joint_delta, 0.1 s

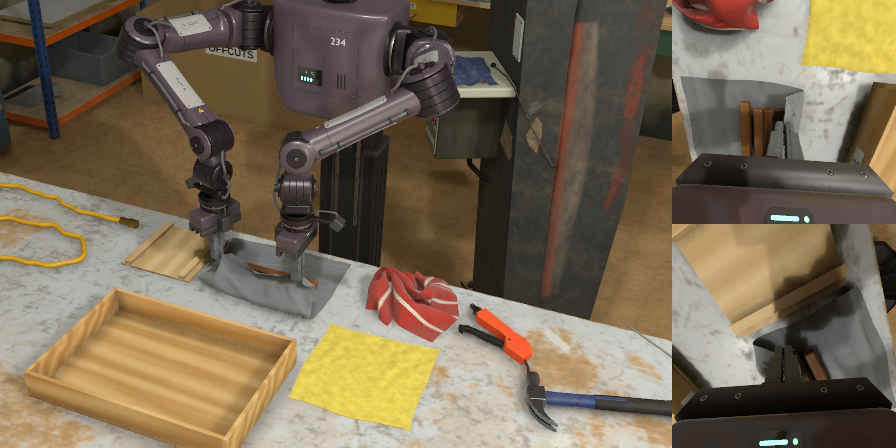R joints 97 28 -123 100 -60 1 93, 454 -124 56, 0 0 -100, -93 38 0, 2. L joints 100 20 -120 89 -64 10 69, 500 94 91, -1 1 -100, 100 0 -1, 2. Torso joints 758. Base. Camera 1833 669 1114, -80 -29 -53, -37 93 3

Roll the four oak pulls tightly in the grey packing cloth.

R515493507464487533458501 L502489490478508512492502 T502 B500500500
